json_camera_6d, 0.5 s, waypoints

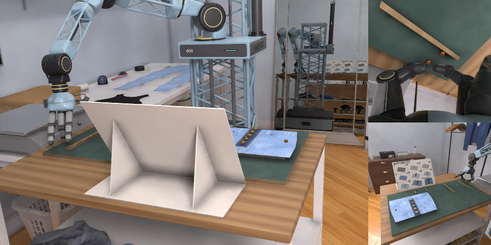R -450 57 1577, 8 98 17, 10 16 -98, 13, tips 0 -19 158, 30 125 157, 0 17 160, -30 124 157. Base. Camera 520, -7 -95 -29
{"arm": {"position": [-0.450, 0.057, 1.577], "rotation": [0.992, -0.094, 0.088, 0.102, 0.157, -0.982], "gripper": 0.013, "thumb": [0.000, -0.019, 0.158], "index": [0.030, 0.125, 0.157], "middle": [0.000, 0.017, 0.160], "ring": [-0.030, 0.124, 0.157]}, "base": [0.000, 0.000, 0.000]}

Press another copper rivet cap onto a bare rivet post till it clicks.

{"arm": {"position": [-0.448, 0.066, 1.580], "rotation": [0.992, -0.093, 0.088, 0.102, 0.158, -0.982], "gripper": 0.013, "thumb": [0.000, -0.020, 0.158], "index": [0.030, 0.125, 0.157], "middle": [0.000, 0.017, 0.160], "ring": [-0.030, 0.125, 0.157]}, "base": [0.000, 0.000, 0.000]}
